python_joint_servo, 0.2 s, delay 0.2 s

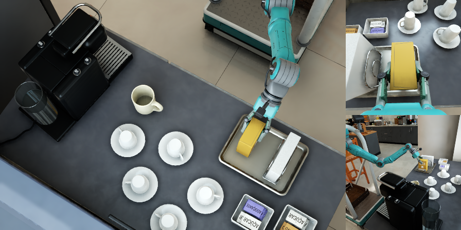R joints -25 49 73 -18 -81 -158, 1116 307 110, 71 -1 -71, -1 -100 0, 47. Camera 1606 378 1660, -25 -20 -95, -52 86 -5
arm.servo_j([-0.442, 0.856, 1.282, -0.319, -1.409, -2.762])
arm.gripper.move(0.047)

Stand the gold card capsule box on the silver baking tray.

arm.servo_j([-0.442, 0.854, 1.279, -0.318, -1.406, -2.762])
arm.gripper.move(0.074)
